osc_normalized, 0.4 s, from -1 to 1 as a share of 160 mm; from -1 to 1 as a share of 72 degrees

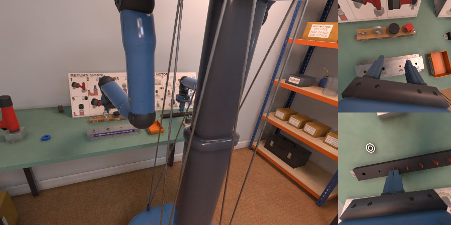R 572 -213 40, 0 1 -100, -3 100 1, 2. L 440 280 141, 48 -13 -87, -26 -96 0, 58. Base. Camera -538 319 603, 84 -33 -43, -33 -94 8

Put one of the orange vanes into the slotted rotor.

[-0.002, 0.001, 0.018, 0.000, 0.000, 0.000, 1.00, 0.000, 0.000, 0.000, 0.000, 0.000, 0.000, -0.24, 0.000, 0.000, 0.000]
